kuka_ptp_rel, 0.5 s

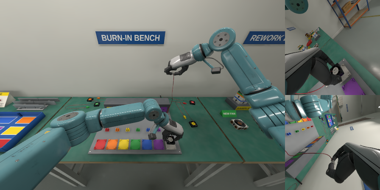R joints 86 31 -40 81 82 -80 -59, 635 -152 306, 54 5 -84, 1 100 7, 1, tips 18 34 106, 19 56 108, 6 45 63. L joints 78 4 -83 86 77 -56 -14, 424 -146 56, 1 -3 -100, 3 100 -3, 25, tips 15 -16 124, 15 -65 125, 7 -45 63. Torso joints 256. Base. Head 0 37. Camera 176 0 517, 80 0 -60, 0 -100 0

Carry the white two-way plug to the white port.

R: PTP_REL {A1 0.09, A2 0.30, A3 0.44, A4 -0.04, A5 -0.52, A6 0.99, A7 -1.39}
R: GRIP(0.0)
L: PTP_REL {A1 -1.33, A2 -0.20, A3 -0.56, A4 -1.03, A5 -0.97, A6 0.96, A7 0.44}
L: GRIP(9.3)
